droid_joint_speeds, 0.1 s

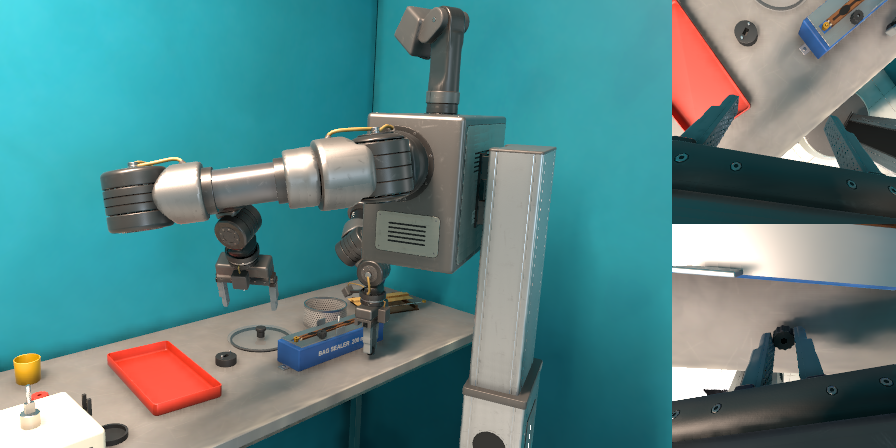R joints 66 27 -125 125 -63 -43 6, 262 -214 37, 0 -1 -100, -3 -100 1, 23. L joints 80 39 -94 131 -62 -21 -77, 412 123 230, 14 -41 -90, -95 -32 0, 97. Torso joints 835. Base. Camera -288 1141 656, 43 -88 -20, -89 -45 4

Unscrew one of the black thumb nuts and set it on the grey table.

[-0.07, -0.01, 0.01, -0.11, 0.07, -0.01, -0.11, 1.00, -0.01, 0.02, 0.00, 0.00, 0.01, 0.01, -0.02, 0.12, 0.000, 0.000, 0.000, 0.00]
